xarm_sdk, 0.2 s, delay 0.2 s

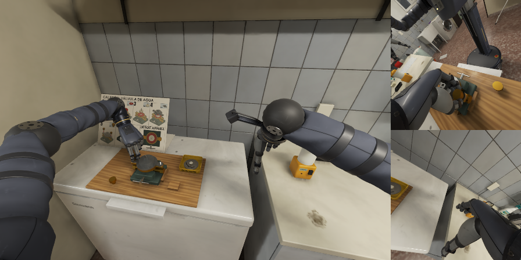R 561 5 222, 0 0 -100, 100 0 0, 96, tips 15 -12 123, 21 106 124, 4 106 125, -13 107 122, -28 104 102. L 495 491 113, 0 -1 -100, 39 92 -1, 20, tips 14 -28 124, 24 -63 126, 6 -63 125, -10 -43 56, -22 -42 51. Base. Camera 133 36 554, 78 35 -52, 40 -92 0
right.set_servo_cartesian([560.7, 4.7, 221.8, -180.0, 0.0, 90.0])
right.set_gripper_position(850)
right.move_thumb(14.9, -12.0, 123.1)
right.move_index(21.1, 105.6, 124.2)
right.move_middle(3.9, 106.3, 125.3)
right.move_ring(-12.6, 106.7, 121.6)
right.move_little(-28.2, 104.4, 102.2)
left.set_servo_cartesian([494.9, 491.4, 112.9, -179.6, 0.1, 157.0])
left.set_gripper_position(173)
left.move_thumb(13.8, -28.3, 124.3)
left.move_index(24.1, -62.5, 125.7)
left.move_middle(5.9, -63.3, 125.2)
left.move_ring(-10.3, -42.7, 55.6)
left.move_little(-22.1, -42.2, 51.0)
base.move(0.0, 0.0, 0.0)

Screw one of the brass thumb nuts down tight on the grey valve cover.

right.set_servo_cartesian([560.5, 5.0, 222.0, -180.0, 0.0, 90.0])
left.set_servo_cartesian([495.2, 491.6, 115.7, -179.6, -0.1, 162.1])
left.set_gripper_position(205)
left.move_thumb(13.9, -25.9, 124.2)
left.move_index(24.3, -64.9, 125.6)
left.move_middle(5.9, -65.7, 125.0)
left.move_ring(-10.6, -42.1, 56.0)
left.move_little(-21.7, -42.3, 51.1)
